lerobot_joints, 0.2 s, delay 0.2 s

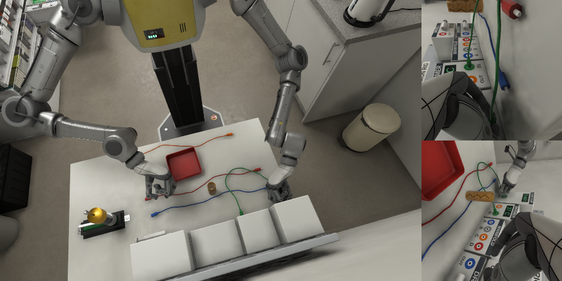R joints 40 55 -65 117 13 -41 -9, 653 -158 1027, 75 -17 -64, 15 99 -9, 9, tips 17 33 122, 18 70 123, 6 46 80, -11 44 71. L joints 26 41 -42 84 47 -16 -62, 756 272 901, 80 12 -58, -19 98 -5, 0, tips 18 -38 122, 19 -61 123, 7 -47 72, -11 -45 64. Torso joints 873. Base. Camera 870 1 1811, -44 7 -90, 25 97 -5
{"right_j1.pos": 39.7, "right_j2.pos": 55.0, "right_j3.pos": -65.5, "right_j4.pos": 117.2, "right_j5.pos": 12.6, "right_j6.pos": -40.9, "right_j7.pos": -9.2, "right_grip.pos": 9, "right_thumb_x.pos": 16.7, "right_thumb_y.pos": 32.5, "right_thumb_z.pos": 122.4, "right_index_x.pos": 18.0, "right_index_y.pos": 69.7, "right_index_z.pos": 123.4, "right_middle_x.pos": 6.5, "right_middle_y.pos": 46.4, "right_middle_z.pos": 79.9, "right_ring_x.pos": -10.6, "right_ring_y.pos": 43.8, "right_ring_z.pos": 70.9, "left_j1.pos": 26.1, "left_j2.pos": 40.8, "left_j3.pos": -42.0, "left_j4.pos": 84.1, "left_j5.pos": 46.8, "left_j6.pos": -16.0, "left_j7.pos": -62.4, "left_grip.pos": 0, "left_thumb_x.pos": 17.6, "left_thumb_y.pos": -37.7, "left_thumb_z.pos": 121.8, "left_index_x.pos": 19.1, "left_index_y.pos": -60.5, "left_index_z.pos": 123.0, "left_middle_x.pos": 7.1, "left_middle_y.pos": -47.3, "left_middle_z.pos": 72.1, "left_ring_x.pos": -10.9, "left_ring_y.pos": -44.6, "left_ring_z.pos": 63.6, "t1.pos": 872.9, "forward.pos": 0.0, "left.pos": 0.0, "turn_left.pos": 0.0}

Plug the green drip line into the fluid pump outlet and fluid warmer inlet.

{"right_j1.pos": 39.7, "right_j2.pos": 55.0, "right_j3.pos": -65.5, "right_j4.pos": 117.2, "right_j5.pos": 12.6, "right_j6.pos": -40.9, "right_j7.pos": -9.2, "right_grip.pos": 9, "right_thumb_x.pos": 16.4, "right_thumb_y.pos": 32.2, "right_thumb_z.pos": 122.4, "right_index_x.pos": 18.1, "right_index_y.pos": 68.6, "right_index_z.pos": 123.3, "right_middle_x.pos": 6.4, "right_middle_y.pos": 46.7, "right_middle_z.pos": 80.3, "right_ring_x.pos": -10.6, "right_ring_y.pos": 44.0, "right_ring_z.pos": 70.7, "left_j1.pos": 25.9, "left_j2.pos": 41.1, "left_j3.pos": -41.4, "left_j4.pos": 85.2, "left_j5.pos": 46.1, "left_j6.pos": -17.0, "left_j7.pos": -61.6, "left_grip.pos": 0, "left_thumb_x.pos": 17.6, "left_thumb_y.pos": -41.6, "left_thumb_z.pos": 120.8, "left_index_x.pos": 20.1, "left_index_y.pos": -56.4, "left_index_z.pos": 122.0, "left_middle_x.pos": 7.1, "left_middle_y.pos": -48.3, "left_middle_z.pos": 68.7, "left_ring_x.pos": -10.9, "left_ring_y.pos": -45.1, "left_ring_z.pos": 61.6, "t1.pos": 873.0, "forward.pos": 0.0, "left.pos": 0.0, "turn_left.pos": 0.0}
